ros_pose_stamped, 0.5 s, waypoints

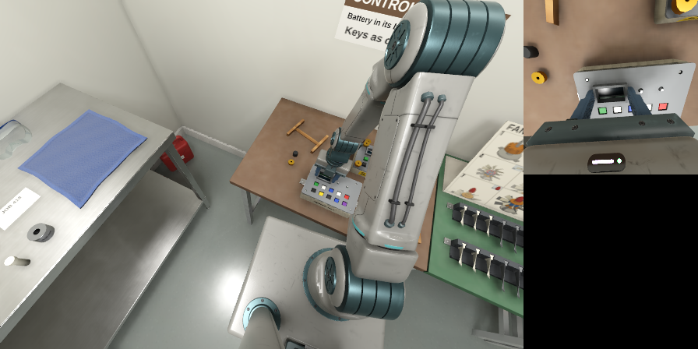R 426 67 63, 0 0 -100, -12 -99 0, 57. Base. Camera -16 172 785, 45 16 -88, 33 -94 0
pose: {position: {x: 0.4257, y: 0.0671, z: 0.0633}, orientation: {x: -0.998, y: 0.059, z: -0.002, w: 0.001}}
gripper: {position: 0.0572}
base: {forward: 0.0000, left: 0.0000, turn_left: 0.000}

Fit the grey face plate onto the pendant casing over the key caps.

pose: {position: {x: 0.4253, y: 0.0672, z: 0.0527}, orientation: {x: -0.998, y: 0.060, z: -0.001, w: -0.001}}
gripper: {position: 0.0472}
